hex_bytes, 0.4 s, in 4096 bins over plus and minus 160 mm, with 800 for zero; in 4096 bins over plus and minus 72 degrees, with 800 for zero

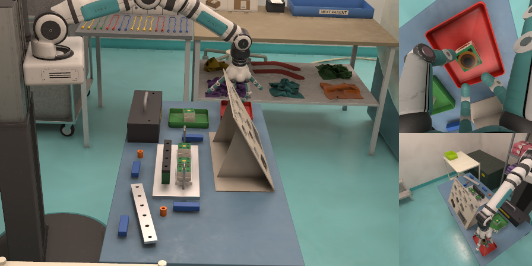R 186 894 2112, -1 99 14, 16 13 -98, 58, tips 0 -37 147, 111 -36 131, 22 30 146, -22 30 146, -106 -35 135. Base. Camera 1802, 2 45 89, 100 -4 0

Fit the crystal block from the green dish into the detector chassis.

3C98BD77E7D6760393A1680080080080B7FD7F48008008008008008007E47FA7E3800800800
